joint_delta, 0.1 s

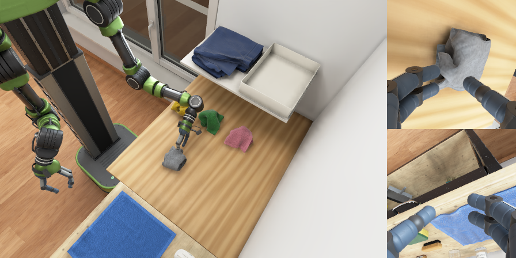R joints 13 -13 144 -43 -107 -95, 376 -362 231, 40 -11 -91, 33 94 4, 37, tips 0 -27 146, 12 27 146, -12 27 146. L joints 14 11 83 71 -91 93, 561 157 81, 12 -50 -86, 20 -84 51, 27, tips 0 22 146, 12 -22 146, -12 -22 146. Torso joints 672. Base. Camera 953 -297 1241, -30 43 -85, 77 64 5

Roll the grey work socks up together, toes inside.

Rt500500500i500500500m500500500 L464502572408492579499t500500500i500500500m500500500 B500500500
